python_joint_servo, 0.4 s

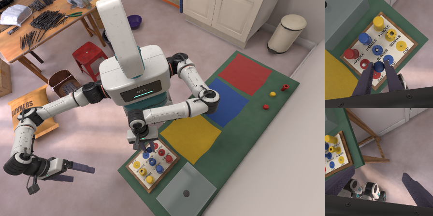R joints 112 85 -87 101 -67 96 -153, 410 -396 910, 19 35 -92, -6 -93 -37, 128. L joints 104 4 -80 98 -88 97 -99, 401 -62 882, 23 -4 -97, -22 -98 -1, 29. Torso joints 181. Base. Camera 624 16 1702, -45 6 -89, 32 94 -10
right.servo_j([1.950, 1.487, -1.518, 1.761, -1.170, 1.676, -2.666])
right.gripper.move(0.128)
left.servo_j([1.816, 0.077, -1.404, 1.707, -1.542, 1.692, -1.723])
left.gripper.move(0.029)
torso.move(0.181)
base.move(0.000, 0.000, 0.000)

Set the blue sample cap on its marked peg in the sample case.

right.servo_j([1.950, 1.487, -1.518, 1.761, -1.168, 1.675, -2.667])
left.servo_j([1.769, -0.011, -1.463, 1.651, -1.610, 1.629, -1.737])
left.gripper.move(0.023)
